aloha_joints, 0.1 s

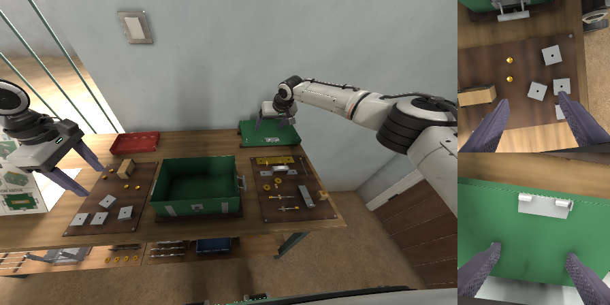R joints 87 26 -98 51 80 -59 -148, 727 -259 882, 44 -2 -90, 4 100 0, 101. L joints 89 67 -84 101 91 -95 -59, 448 371 941, -1 0 -100, -100 4 1, 76. Torso joints 351. Base. Head -6 46. Camera 151 -9 1321, 69 -7 -72, -10 -99 0
[1.546, 1.173, -1.462, 1.757, 1.581, -1.661, -1.024, 0.59, 1.526, 0.457, -1.715, 0.893, 1.404, -1.023, -2.582, 0.79, 0.351, 0.000, 0.000, 0.000, -0.101, 0.799]

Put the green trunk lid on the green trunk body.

[1.546, 1.174, -1.465, 1.759, 1.579, -1.657, -1.022, 0.59, 1.623, 0.502, -1.750, 1.087, 1.394, -1.094, -2.440, 0.83, 0.352, 0.000, 0.000, 0.000, -0.101, 0.799]
